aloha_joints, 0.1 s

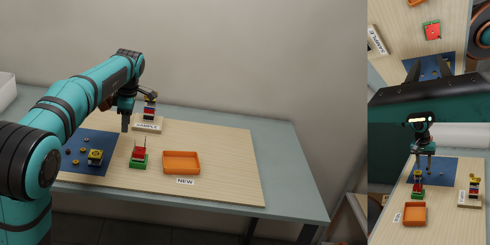R joints -3 -3 101 0 81 -102, 630 23 975, 0 -1 -100, -97 -26 0, 42. Camera -322 -348 1652, 83 15 -53, 26 -96 13
[-0.044, -0.046, 1.764, -0.006, 1.419, -1.789, 0.38]

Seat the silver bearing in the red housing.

[-0.150, -0.011, 1.773, 0.003, 1.377, -1.737, 0.25]
